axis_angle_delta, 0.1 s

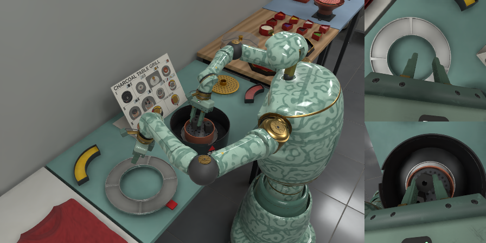R 450 96 126, 8 34 -94, 97 -23 0, 33. L 574 411 140, 36 12 -92, 34 -94 1, 34. Base. Camera 18 1128 1130, 32 -67 -67, -90 -44 0

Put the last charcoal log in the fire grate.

right position: 0.0 0.0 -0.1; gripper: 0.0
left position: 0.0 0.0 0.0
base: 0.0 0.0 0.0
